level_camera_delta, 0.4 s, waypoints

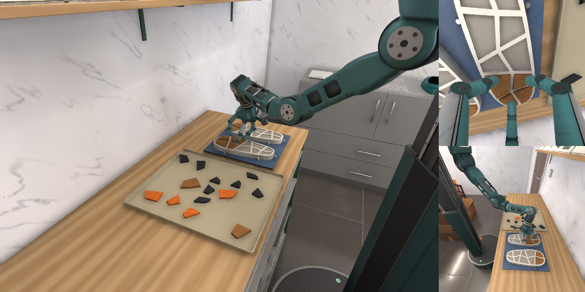R 87 550 1000, -26 97 1, -90 -23 -38, 55, tips 0 -36 152, 31 18 152, -31 18 152. Base. Camera 622, 0 51 86, 100 -1 0

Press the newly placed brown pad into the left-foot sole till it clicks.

R504499528500500500482t500504500i496498500m504498500 B500500500
